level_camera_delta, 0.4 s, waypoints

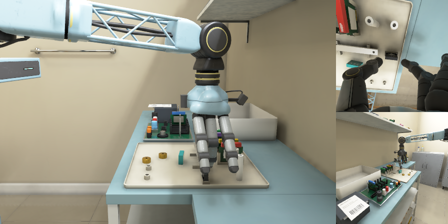R 96 244 667, 1 100 -3, 9 -3 -100, 50, tips 0 -37 176, 30 124 157, 0 36 178, -30 125 157. Camera 321, 0 20 98, 100 0 0

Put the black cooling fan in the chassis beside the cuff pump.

R500530500500500500501t500500500i500500500m500500500r500500500
